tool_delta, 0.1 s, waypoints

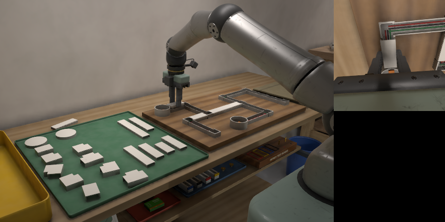R 37 421 1164, 0 100 0, 62 0 -78, 29. Camera 477, 0 37 93, 100 -1 0

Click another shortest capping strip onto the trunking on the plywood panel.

R500500524500500499491
